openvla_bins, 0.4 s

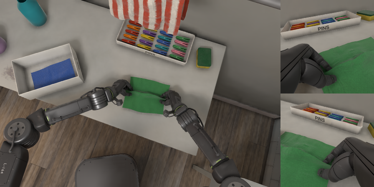R 103 22 982, -54 7 84, 23 -95 22, 4, tips 14 26 105, 14 49 106, 5 37 63, -8 34 55, -18 33 50. L -46 -11 989, 53 32 79, -22 95 -23, 4, tips 14 -27 105, 14 -49 107, 5 -37 63, -8 -34 55, -18 -32 50. Camera 970, 1 -24 -97

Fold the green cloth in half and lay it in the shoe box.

128 128 128 128 128 128 0 128 132 128 129 123 127 128 128 128 128 128 128 128 128 128 128 128 128 128 128 128 0 128 123 128 129 133 127 128 128 128 128 128 128 128 128 128
